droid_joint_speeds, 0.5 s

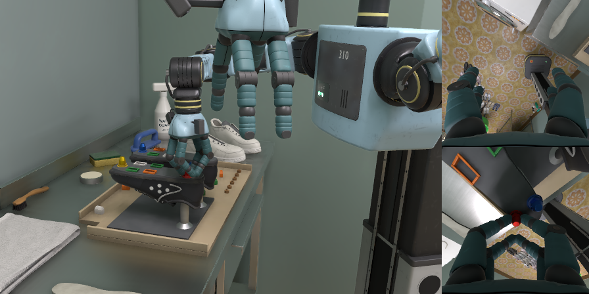R joints 77 39 -82 113 84 -90 -130, 410 -89 1072, -4 8 -100, -92 -39 0, 10, tips 19 -11 129, 19 14 131, -19 5 127, -19 -5 127. L joints -10 128 20 93 -52 93 -75, 431 388 1311, 0 0 -100, 0 -100 0, 112, tips 19 66 131, 19 -66 131, -19 -66 131, -19 66 131. Torso joints 839. Base. Camera 574 853 1413, -23 -93 -28, -97 23 3

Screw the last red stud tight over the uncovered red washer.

[-0.06, -0.01, 0.06, -0.01, -0.12, -0.01, 1.25, 1.00, 0.000, 0.002, 0.000, 0.000, -0.003, -0.002, 0.000, -0.005, -0.003, 0.000, 0.005, -0.003, -0.01, 0.00, 0.00, -0.01, 0.00, 0.00, 0.00, 0.00, 0.000, 0.000, 0.000, 0.000, 0.000, 0.000, 0.000, 0.000, 0.000, 0.000, 0.000, 0.000, 0.000, 0.000, 0.000, 0.000]
